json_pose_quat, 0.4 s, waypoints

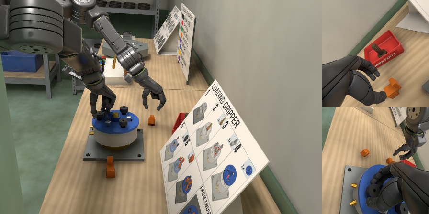R 440 4 978, -11 -15 -98, 59 78 -19, 27, tips 10 20 104, 20 60 105, 6 60 105, -8 33 50, -18 33 45. L 624 158 935, 0 0 -100, -100 9 0, 32, tips 13 -17 104, 20 -61 105, 6 -62 105, -8 -34 56, -18 -33 50. Base. Camera 538 -916 1447, 10 90 -43, 99 -7 7
{"right": {"position": [0.440, 0.004, 0.978], "rotation": [0.029, -0.316, -0.944, 0.088], "gripper": 0.027, "thumb": [0.010, 0.020, 0.104], "index": [0.020, 0.060, 0.105], "middle": [0.006, 0.060, 0.105], "ring": [-0.008, 0.033, 0.050], "little": [-0.018, 0.033, 0.045]}, "left": {"position": [0.624, 0.158, 0.935], "rotation": [0.002, -0.674, 0.738, 0.002], "gripper": 0.032, "thumb": [0.013, -0.017, 0.104], "index": [0.020, -0.061, 0.105], "middle": [0.006, -0.062, 0.105], "ring": [-0.008, -0.034, 0.056], "little": [-0.018, -0.033, 0.050]}, "base": [0.000, 0.000, 0.000]}

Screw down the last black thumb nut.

{"right": {"position": [0.442, 0.004, 0.978], "rotation": [-0.014, 0.153, -0.984, 0.089], "gripper": 0.029, "thumb": [0.011, 0.018, 0.104], "index": [0.019, 0.060, 0.105], "middle": [0.005, 0.060, 0.105], "ring": [-0.008, 0.033, 0.052], "little": [-0.018, 0.033, 0.047]}, "left": {"position": [0.623, 0.159, 0.936], "rotation": [0.003, -0.673, 0.740, 0.003], "index": [0.020, -0.062, 0.106], "middle": [0.005, -0.062, 0.105], "ring": [-0.008, -0.033, 0.055], "little": [-0.018, -0.033, 0.049]}}
